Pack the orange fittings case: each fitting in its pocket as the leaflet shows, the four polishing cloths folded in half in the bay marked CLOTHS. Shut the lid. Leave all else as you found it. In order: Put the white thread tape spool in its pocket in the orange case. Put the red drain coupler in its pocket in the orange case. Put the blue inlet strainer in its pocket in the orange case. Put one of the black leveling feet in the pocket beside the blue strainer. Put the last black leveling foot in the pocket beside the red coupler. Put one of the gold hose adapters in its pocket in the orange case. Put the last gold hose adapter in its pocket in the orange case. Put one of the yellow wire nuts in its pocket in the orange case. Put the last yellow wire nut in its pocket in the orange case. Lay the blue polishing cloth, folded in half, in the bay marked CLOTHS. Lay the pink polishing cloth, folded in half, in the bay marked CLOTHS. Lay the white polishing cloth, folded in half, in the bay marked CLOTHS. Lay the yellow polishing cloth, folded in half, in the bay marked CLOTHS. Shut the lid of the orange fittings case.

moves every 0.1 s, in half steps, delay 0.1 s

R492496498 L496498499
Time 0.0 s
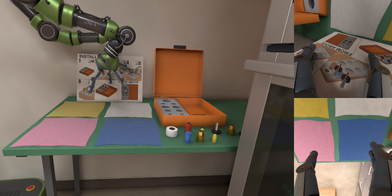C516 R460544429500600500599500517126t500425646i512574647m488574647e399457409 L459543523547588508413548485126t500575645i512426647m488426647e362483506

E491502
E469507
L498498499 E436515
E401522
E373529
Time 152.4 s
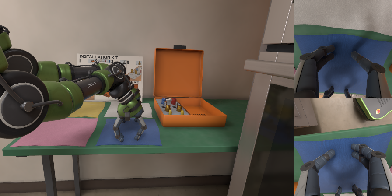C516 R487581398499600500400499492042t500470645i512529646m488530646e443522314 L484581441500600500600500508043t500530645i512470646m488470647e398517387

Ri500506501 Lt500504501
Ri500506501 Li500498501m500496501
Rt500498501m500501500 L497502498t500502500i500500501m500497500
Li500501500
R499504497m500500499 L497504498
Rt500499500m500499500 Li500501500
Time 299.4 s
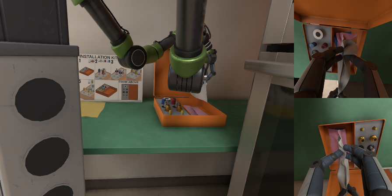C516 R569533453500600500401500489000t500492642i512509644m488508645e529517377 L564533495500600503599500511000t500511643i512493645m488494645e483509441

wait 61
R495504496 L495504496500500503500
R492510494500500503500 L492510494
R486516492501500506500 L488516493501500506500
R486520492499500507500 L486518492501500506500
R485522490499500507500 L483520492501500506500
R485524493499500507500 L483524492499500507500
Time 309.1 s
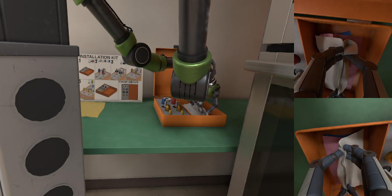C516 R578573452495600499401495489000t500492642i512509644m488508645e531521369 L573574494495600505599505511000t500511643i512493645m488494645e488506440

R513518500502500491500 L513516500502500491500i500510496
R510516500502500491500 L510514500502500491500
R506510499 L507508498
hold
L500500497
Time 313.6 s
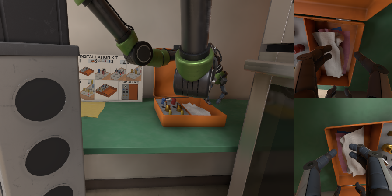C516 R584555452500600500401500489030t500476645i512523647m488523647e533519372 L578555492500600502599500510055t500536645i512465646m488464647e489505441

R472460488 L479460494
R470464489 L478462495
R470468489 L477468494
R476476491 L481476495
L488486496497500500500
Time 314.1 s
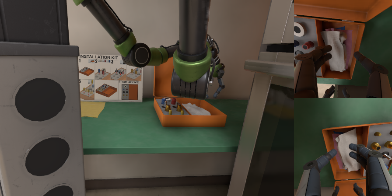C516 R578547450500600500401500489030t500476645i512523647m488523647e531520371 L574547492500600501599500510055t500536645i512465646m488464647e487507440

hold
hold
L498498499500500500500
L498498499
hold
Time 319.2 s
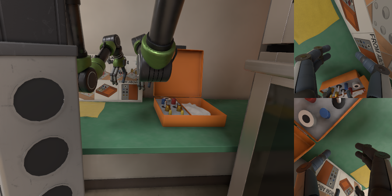C516 R500549484500600499450499413061t500460645i512538647m488539647e505512385 L460549506499600499549501587062t500540645i512461646m488461647e437531415

hold
hold
B500500503
B500498512
B501496526
B502494541
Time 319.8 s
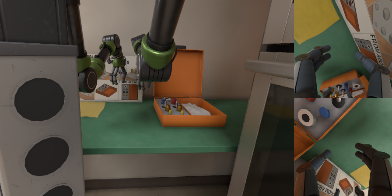C516 R498549484500600499452499412061t500460645i512538647m488539647e505512386 L457549506499600499548501588062t500540645i512461646m488461647e435531414

B502492553
B502491563
B502490571
B503489577
B503488580
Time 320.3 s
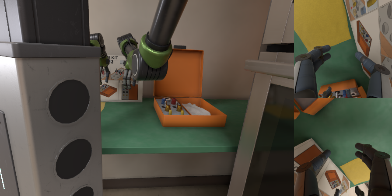C516 R473549487500600499472499404061t500460645i512538647m488539647e500512393 L429549500499600499528501596062t500540645i512461646m488461647e426531404

B503489579
B502489576
B502490570
B502491561
L501498497 B502493550
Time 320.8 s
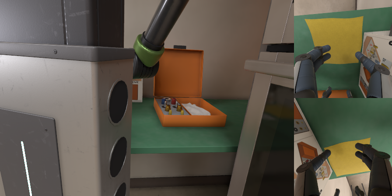C516 R442549483500600499498499400061t500460645i512538647m488539647e493512399 L396549483500600499502501600062t500540645i512461646m488461647e418531391

B501495538
B501497524
B501498510
hold
hold
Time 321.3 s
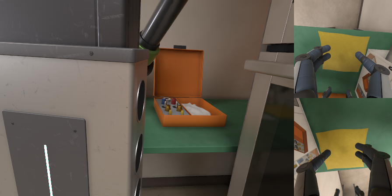C516 R431549479501600499508499400061t500460645i512538647m488539647e490512401 L385549476500600499492501600062t500540645i512461646m488461647e417531387

hold
hold
hold
hold
hold
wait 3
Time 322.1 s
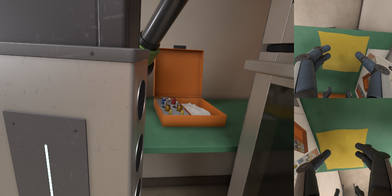C516 R431549479500600499508499400061t500460645i512538647m488539647e490512401 L385549476500600499492501600062t500540645i512461646m488461647e417531387

R504516499 L502516499
R508536500 L504536499
R511558501 L504560499
R511570501 L504572499
R509580501 L504582499
R508584500501498502500 L504586499
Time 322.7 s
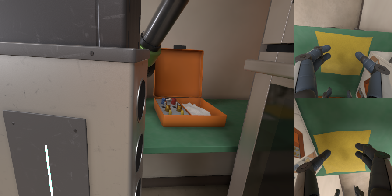C516 R432559480501600499508499400061t500460645i512538647m488539647e492514400 L386559476500600499492501600062t500540645i512461646m488461647e418532383

R506586498 L504586499
R504582499 L502582499
R504574499 L501574497
R502560499 L501560497
R501538497 L501538497
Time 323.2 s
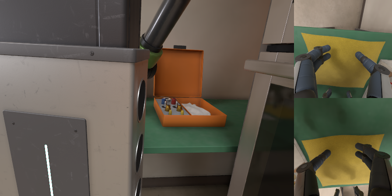C516 R433577480500600499509499400061t500460645i512538647m488539647e493514400 L386577476500600499492501600062t500540645i512461646m488461647e420532380

R501518497 L501518497
hold
hold
hold
hold
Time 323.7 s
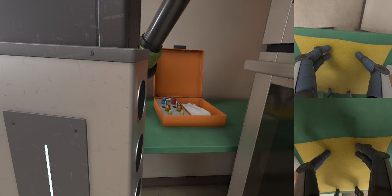C516 R433580480500600499509499400061t500460645i512538647m488539647e493514400 L386580476500600499492501600062t500540645i512461646m488461647e420532379

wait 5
R501500497 L501500497
R501504497 L501502497
R501506497 L501504497
R501506497 L501504497
R501506497 L501504497
R501506497 L501504497
Ri500501500 L502506499
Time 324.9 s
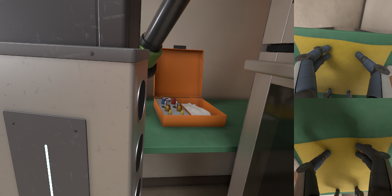C516 R433581480500600499509499400061t500460645i512539647m488539647e493514400 L386581476500600499492501600062t500540645i512461646m488461647e420532379

L502506499
Ri500501500
Rt500503500i500497500m500497500 Lt500497500i500503500m500503500
Rt500505500i500495500m500495500 Lt500495500i500505500m500505500
L501504497
Rt500505500m500495500 Lt500495500
Rt500505500i500495500m500495500 Li500505500m500505500
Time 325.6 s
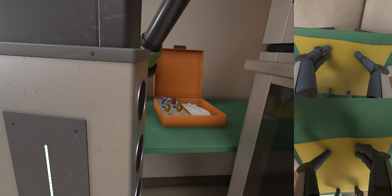C516 R433581480500600499509499400058t500462645i512538647m488537647e492514400 L386582476500600499492501600057t500537645i512462646m488462646e420532379

Rm500495500 Lt500495500
R503504497t500500501i500499500m500495500 Lt500495500i500500501m500500501
Rt500499500m500495500 L502502499t500495500
Rm500495500 Lt500495500
Rm500494500 Lt500495500
L501504497t500495500
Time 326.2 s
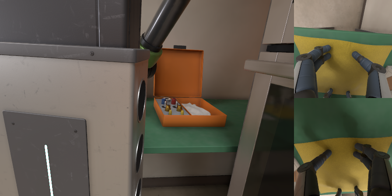C516 R433581480500600499509499400055t500462645i512537647m488533647e493514400 L386581476500600499492501600051t500530645i512462647m488462647e420532380

Ri500501500 Lt500495500m500500499
Rt500501500i500499500m500498499 Lt500495500
Rt500507499i500495499m500494498 Lt500495500
Rt500513498i500491499m500490498 Lt500495500
Rt500517497i500487498m500488498 Lt500495500
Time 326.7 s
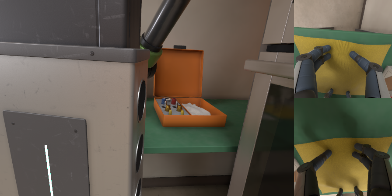C516 R433582480500600499509499400047t500466645i512534646m488527646e493514400 L386581476500600499492501600045t500524646i512461647m488462646e420532380

Rt500515497i500487498m500489498 Lt500495500
R502504499t500511498i500485498m500490498 Lt500494500
Rt500508498i500487498m500491498 Lt500494500
Rt500507499i500488499m500493499 Lt500494499i500500499
R502498499500500500500t500497504i500505502m500501503 L502498499t500493499
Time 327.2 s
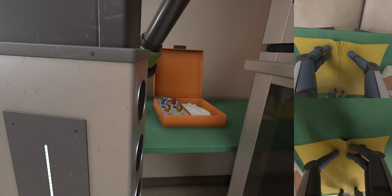C516 R433582480500600499509499400015t500485641i512522644m488512643e493514400 L386581476500600499492501600041t500520646i512461647m488462646e420532380

R501498497t500496504m500502503 Lt500493499
Rt500498503m500501503
Rt500501502m500497501 L501498497t500495500
Rt500502502m500496501 Lt500495500
Rt500503500m500495500 Lt500495500
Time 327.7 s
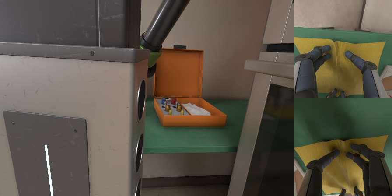C516 R433581480500600499509499400019t500484646i512528646m488513647e493514400 L386581476500600499492501600032t500511646i512461646m488462646e420532380

Rt500505500m500494500 Lt500495500
Rt500506500m500494500 L499502498t500495500
R503506495t500501500m500494500 L499504498t500495500
Rm500494499 L501506497t500494500
R502506493t500499499m500494499 Lt500497499i500502500m500502500
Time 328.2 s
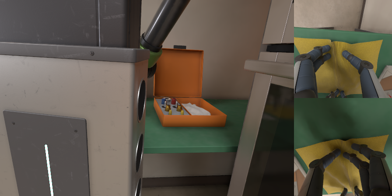C516 R433581481500600499509499400014t500485646i512529647m488504647e493514400 L386581477500600499492501600027t500506646i512461646m488462646e420532380

Rt500508497i500496499m500496498 Lt500492496i500507500m500507500
Rt500514495i500491498m500494496 Lt500487493i500512499m500512499
Rt500517493i500488497m500492495 Lt500486492i500513498m500512498
Lt500490495i500512498m500511498
Rt500509496 L501502502i500511499m500508499
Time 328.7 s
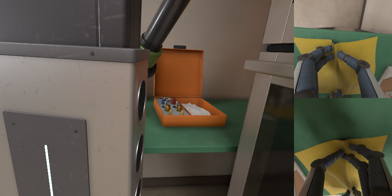C516 R433582480500600499509499400000t500495642i512519644m488500645e492514400 L386582476500600498492502600003t500491639i512469645m488474645e420532380

Rt500494504i500503503m500502502 Lt500497499m500505499
Rt500497504i500501503m500499502 Li500509499m500505499
Rt500499502i500500502 Lt500497499i500509499
Rt500502501i500497501 Li500509499
Rt500503501i500496501 Lm500505499
Rt500504500i500496500
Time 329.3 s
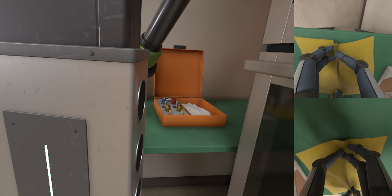C516 R433581480500600499509499400000t500494645i512518647m488501647e493514400 L386582476500600498492502600000t500490639i512472645m488476645e420532380

Rt500505500i500494500
Ri500493499 Lm500506499
Ri500493499
Rt500505497i500495498m500495497
Rt500511495i500492497m500490496 Li500509499
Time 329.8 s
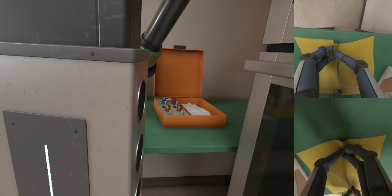C516 R433581480500600499509499400000t500496647i512514647m488503648e492514400 L386582476500600498492502600000t500491639i512472646m488476645e420532380

Rt500516491i500488495m500486493
Rt500516491i500488495 Li500509498
Rt500514492
Li500509498
Ri500492497
hold
R502496499t500509495i500494498m500491495
R502486499t500498499i500498500m500501498
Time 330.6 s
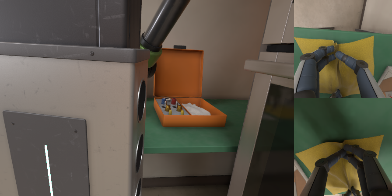C516 R433581480500600499509499400000t500500644i512510645m488501647e492514400 L386582476500600498492502600000t500491640i512473645m488476645e420532380

R502472499t500488501i500503501m500510499
R501460502t500491502i500499502m500505500
R499462504500498500500t500487502i500506502m500511501
R497472509498496501500t500484501i500513501m500516501
R495486512497494499500t500478500i500521500m500522500
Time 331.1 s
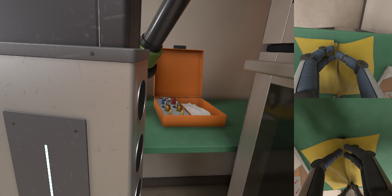C516 R433576481500600499509499400008t500487646i512512647m488511647e493514400 L386582476500600498492502600000t500491640i512473645m488476645e420532380

R494496514t500475500i500526500m500526500
R495502512500498500500t500481500m500520500
R498506507t500489499
R499508503
R500510500
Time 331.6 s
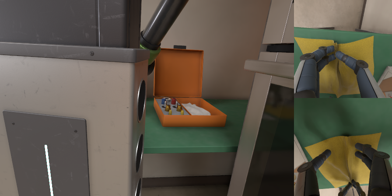C516 R432575483500600498511498401063t500459646i512539647m488540647e491511403 L386582476500600498492502600000t500491640i512473645m488476645e420532380

hold
R501504497
R501506497
R501514497
R501520497
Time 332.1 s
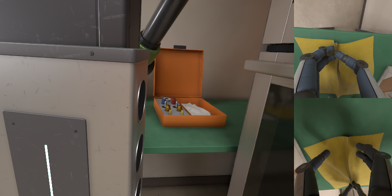C516 R432577483500600498511498401065t500458645i512540647m488541647e491511403 L386582476500600498492502600000t500491640i512473645m488476645e420532380

R501522497
R501518497
R502516499
hold
R502504499
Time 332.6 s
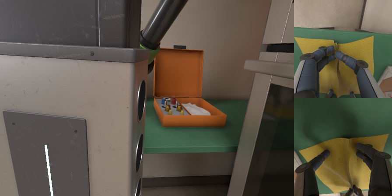C516 R432581483500600498511498401065t500458645i512540647m488541647e491511404 L386582476500600498492502600000t500491640i512473645m488476645e420532380

hold
Rt500499501
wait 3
Rt500498500
hold
hold
Rt500497500
Rt500498500
R501504497
R501506497497500499500
hold
hold
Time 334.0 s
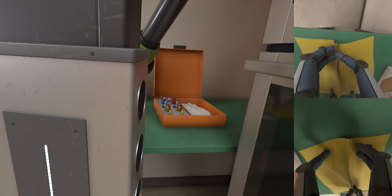C516 R432581483500600498511498401065t500459645i512541647m488541647e490510404 L386582476500600498492502600000t500491640i512473645m488476645e420532380

Rt500497501
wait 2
Rt500504500i500495500m500495500
hold
Rt500505500i500495500m500495500
Rt500505500i500495500m500495500
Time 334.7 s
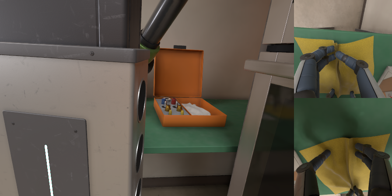C516 R431581484501600498511498401059t500460645i512537647m488537647e490510404 L386582476500600498492502600000t500491640i512473645m488476645e420532380

R503508495t500505500i500495500m500495500
Rt500501500i500494500m500495500
R503506495m500494500
Ri500494499m500494499
Rt500501500i500494499m500494499
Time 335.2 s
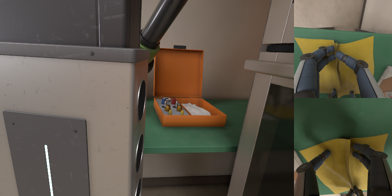C516 R431581483501600498511498401054t500460645i512533647m488529647e490510404 L386582476500600498492502600000t500491640i512473645m488476645e420532380

Rt500501500i500494500m500495500
R503508495i500495500m500496500
Ri500495500m500496500
Ri500495500m500495500
Ri500495500m500495500
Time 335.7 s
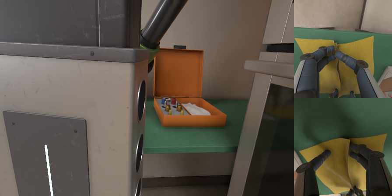C516 R431581484500600498511498401047t500460645i512525647m488522646e490510404 L386582476500600498492502600000t500491640i512473645m488476645e420532380

Ri500495500m500495500
Ri500494499m500495500
Rt500500501m500495500
R501506497i500494499m500495500
Ri500495500m500495500
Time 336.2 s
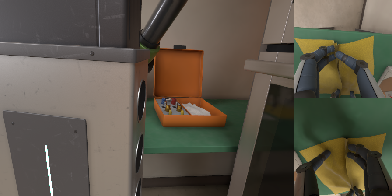C516 R431581484501600498511498401040t500460645i512519646m488515647e490510404 L386582476500600498492502600000t500491640i512473645m488476645e420532380

Rm500495500
Ri500496500m500495500
R503508495i500496500m500495500
Ri500496500m500495500
R503506495i500496500m500495500
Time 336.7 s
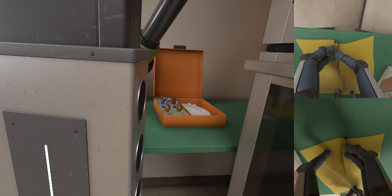C516 R431581484501600498511498401034t500460646i512513646m488509647e490510404 L386582476500600498492502600000t500491640i512473645m488476645e420532380

Ri500496500m500494500
Ri500495500m500494499
Ri500495500m500498499
Ri500495500
Ri500495500
Rt500499500i500495500
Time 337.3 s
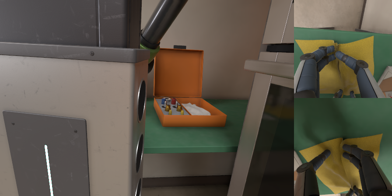C516 R431581483500600498511498401029t500460646i512506647m488505647e490510404 L386582476500600498492502600000t500491640i512473645m488476645e420532380

Ri500495500
Rt500505499i500497498m500497499
Rt500512498i500493496m500492497
Rt500518497i500489494m500488495
Rt500518497i500490495m500489495
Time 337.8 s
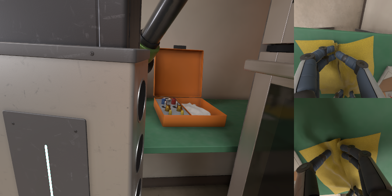C516 R431581484501600498511498401015t500467644i512498644m488499644e490510404 L386582476500600498492502600000t500491640i512473645m488476645e420532380

R503506495t500514497i500492497m500491496
Rt500510498i500494498m500493498
R503506497t500507498
Rt500507499
Ri500497500
R503506495t500507499
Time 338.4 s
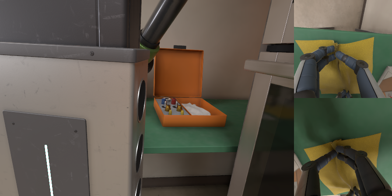C516 R431582484500600498511498401000t500478643i512491642m488492642e490510404 L386582476500600498492502600000t500491640i512473645m488476645e420532380

Ri500497499
R503508495t500508498
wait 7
R503504495 L502498499
R503500495 L502494499
R503492495 L502486499
R503484495 L501478497
R503472497 L501470497
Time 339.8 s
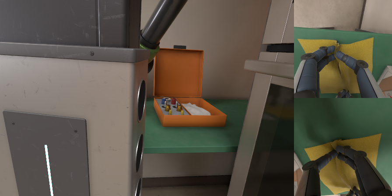C516 R431582483501600497511497401000t500479643i512491642m488492642e490511404 L386581477500600499492501600000t500491640i512475645m488476645e420532380

R503462497 L501462496
R502454499 L501454497
R501450497 L501450497
R502460499 L502462499
L502478499
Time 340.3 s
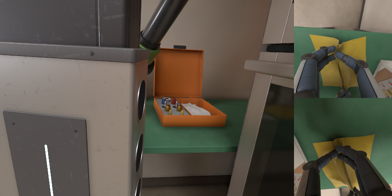C516 R432573483500600497511497401000t500479643i512492643m488492642e491511403 L386572476500600499492501600000t500491640i512475645m488476645e419532381

L501492497
R501498497
hold
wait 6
R501504497503498501500
R501512496503496501500
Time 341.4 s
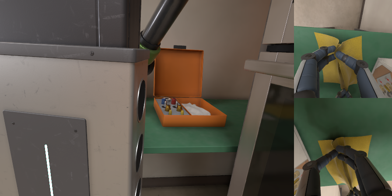C516 R432572483501600497511497401000t500479643i512492643m488492642e491511403 L386571476500600499492501600000t500491640i512475645m488476645e419532381

R503520495503496501500
R502522493
R503518495
R503512495i500497498m500497498
Rt500502500i500507502m500507502
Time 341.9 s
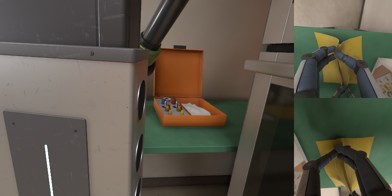C516 R432576483500600498513498401000t500479643i512492643m488492642e492512402 L386571476500600499492501600000t500491640i512475645m488476645e419532381

Rt500493502i500527505m500527505
R501500497t500487503i500538504m500538504
Rt500487502 Lm500506498
Ri500520500m500520500
hold
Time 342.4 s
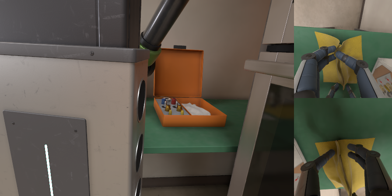C516 R432576483500600498513498401042t500468645i512527647m488527647e492512402 L386571476500600499492501600000t500491640i512476645m488477645e419532381

Li500506499
hold
hold
hold
hold
Li500506498
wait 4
R500504500t500501500i500499500m500499500
R497510503500498500500t500506499i500495499m500495499
R495516504t500502500i500498500m500498500
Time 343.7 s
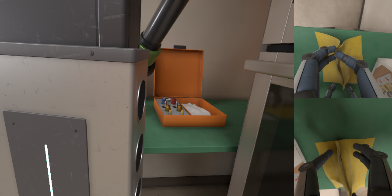C516 R431577483500600498513498401049t500467645i512532647m488533647e491512402 L386571476500600499492501600000t500491640i512476645m488477645e419532381

R495518504t500507499i500494499m500494499
R496516501t500499500i500501500m500500501
R498512501i500501500m500501500
Rt500497501
Rm500501500
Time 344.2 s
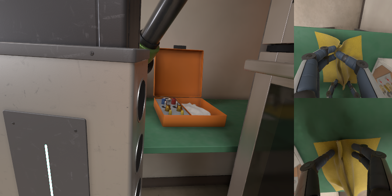C516 R430580484500600498514498401043t500469645i512530646m488530647e490510404 L386571476500600499492501600000t500491640i512476645m488477645e419532381

hold
Rt500504500i500496500m500496500
Rt500505500m500495500
Rt500505500i500496500m500495500
Rt500505500i500496500m500495500
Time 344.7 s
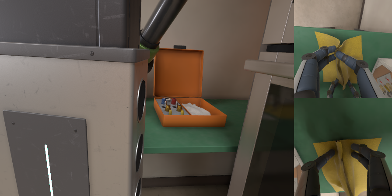C516 R430581484500600498514498401036t500473645i512527646m488526646e490510404 L386571476500600499492501600000t500491640i512476645m488477645e419532381

Rt500505500i500496500m500495500
Rt500505500i500496500m500495500
Rt500505500i500496500m500495500
Rt500505500i500496500m500495500
Rt500505500i500496500m500495500
